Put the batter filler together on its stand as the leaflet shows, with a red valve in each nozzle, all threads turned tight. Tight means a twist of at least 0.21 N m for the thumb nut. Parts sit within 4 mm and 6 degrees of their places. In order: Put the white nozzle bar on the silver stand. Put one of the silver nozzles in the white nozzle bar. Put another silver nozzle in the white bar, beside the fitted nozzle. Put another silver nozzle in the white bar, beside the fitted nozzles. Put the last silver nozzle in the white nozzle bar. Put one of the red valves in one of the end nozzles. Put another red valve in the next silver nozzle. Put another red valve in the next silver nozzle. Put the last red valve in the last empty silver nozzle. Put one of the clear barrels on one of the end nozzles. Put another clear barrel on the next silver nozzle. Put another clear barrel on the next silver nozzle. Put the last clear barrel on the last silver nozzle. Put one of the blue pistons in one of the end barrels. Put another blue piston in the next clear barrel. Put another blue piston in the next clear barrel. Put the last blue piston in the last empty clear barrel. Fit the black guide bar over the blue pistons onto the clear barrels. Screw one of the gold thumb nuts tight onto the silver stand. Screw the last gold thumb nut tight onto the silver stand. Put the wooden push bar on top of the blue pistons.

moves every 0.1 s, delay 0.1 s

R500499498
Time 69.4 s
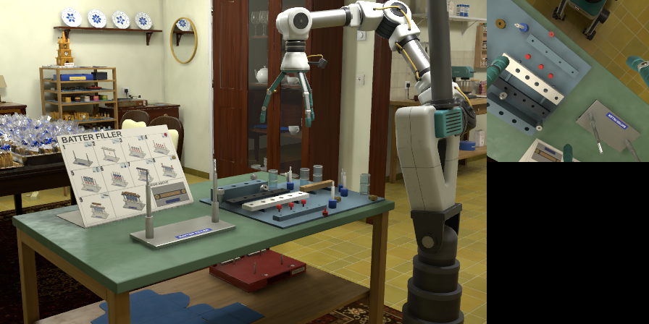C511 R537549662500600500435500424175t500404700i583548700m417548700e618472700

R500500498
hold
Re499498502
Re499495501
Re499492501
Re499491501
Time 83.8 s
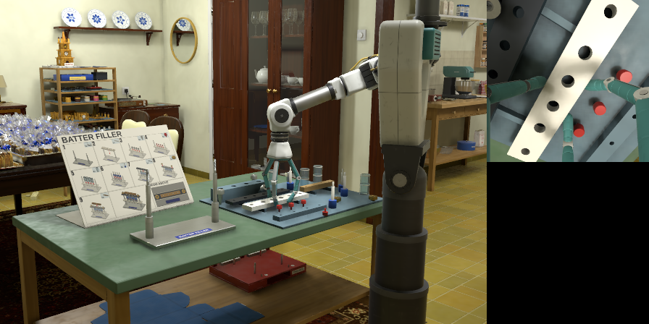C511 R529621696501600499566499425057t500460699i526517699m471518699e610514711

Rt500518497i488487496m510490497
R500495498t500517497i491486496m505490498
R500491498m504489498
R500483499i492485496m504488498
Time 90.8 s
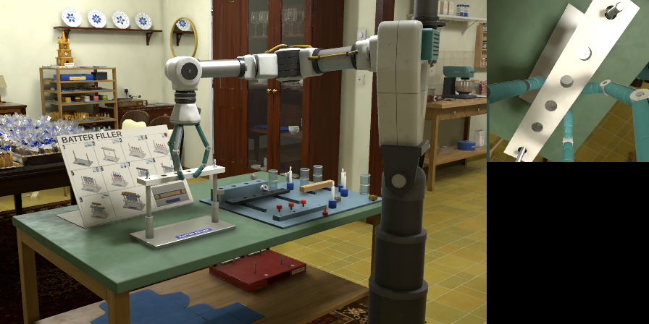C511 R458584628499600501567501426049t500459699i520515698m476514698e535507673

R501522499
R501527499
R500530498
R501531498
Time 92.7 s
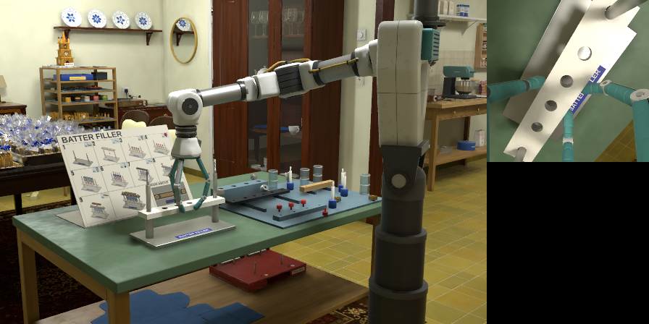C511 R458607628499600501568501426050t500458699i520515698m476514698e536519670

Rt500499500i503501500m497501500
Rt500498500i503501500m496501500
Rt500491500i514506501m487507501
Rt500491500i520508501m486508501
Rt500495500i516506501
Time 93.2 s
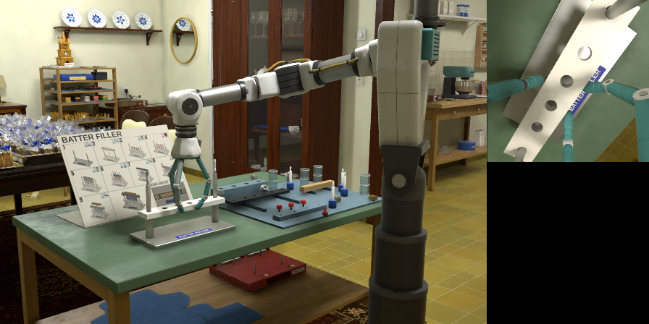C511 R458607628499600501568501426062t500453699i525518699m470517699e536519670

Rt500501500
R501491499t500503500i501500500
R501477499t500504500
R496467505t500503500
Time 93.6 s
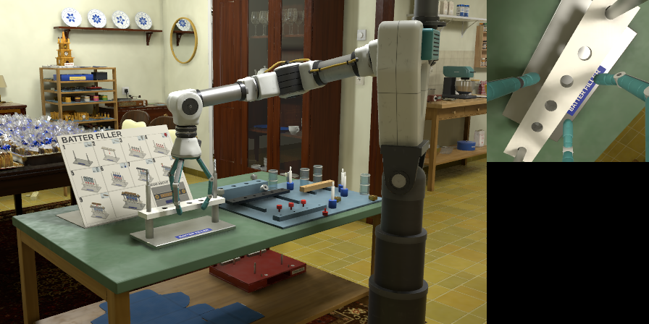C511 R458607628499600501568501426083t500449699i541524700m460523699e536519671

R488465517
R482470530m499500500
R479476541500500499500
R484482548500499499500t500501500i498499500m502499500
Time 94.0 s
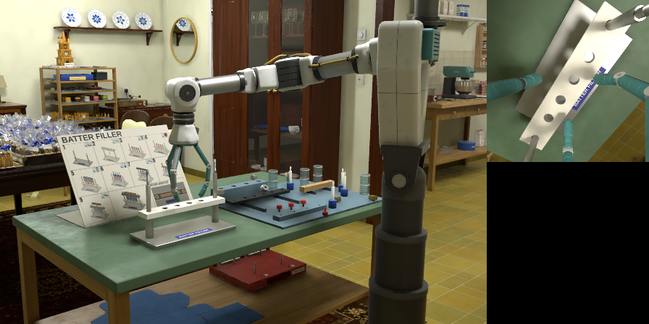C511 R455597632499600501568501426082t500452699i541524700m460523699e535513672

R491486553t500506499i493495499m508496499
R501490557t500502500i498499500m502499500
R511495560500499500500t500505500i497498500m503498500
R521500562t500504501i496498501m503498501
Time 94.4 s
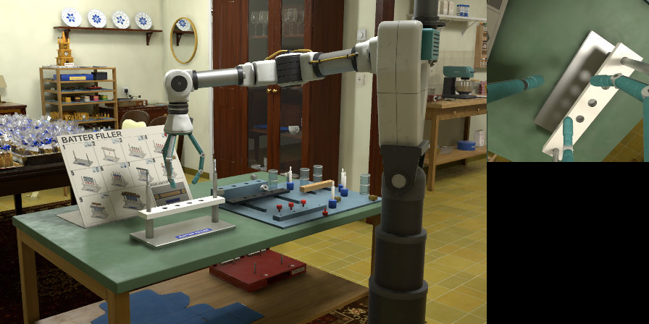C511 R451592648500600500568500427072t500456699i536521699m464521699e537511675

R529505563500499500500t500505500
R535508564500499500500t500505500i496497500m504498500
R538509564t500505500i495497500m504498500
R539509565500499500500t500510500i495497500m504498500
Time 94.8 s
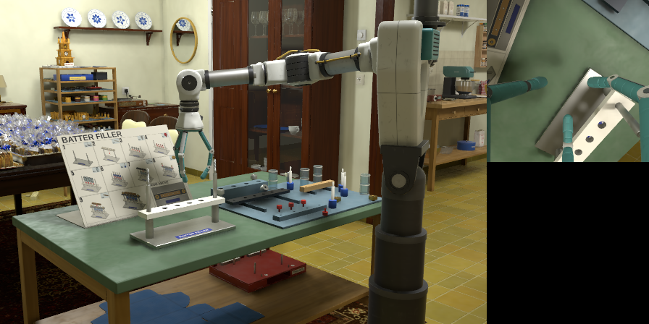C511 R459594668500600500569500428063t500461699i532519700m467519700e547511685

R540509565t500505500i495498500m504498500
R538511562500499499500t500505500i495497500m507496500
R536516557500499499500t500505500i495497500m504497500
R528520544i495497500m504497500
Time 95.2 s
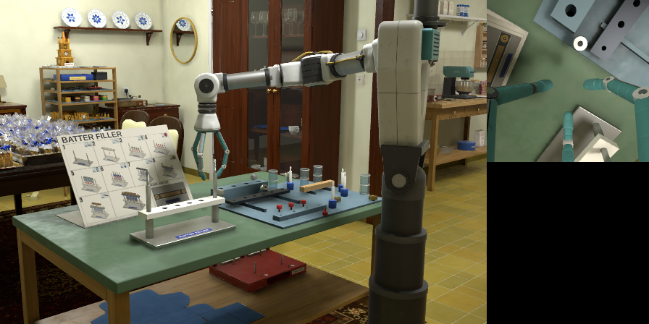C511 R471597689500600500570500428049t500469699i527515700m473516699e560512696

R518525527t500501500i498499500
R508522511t500505499i492496498m508496498
R503515503t500501500i499500500m502499500
Rt500504499i495497499m504498499
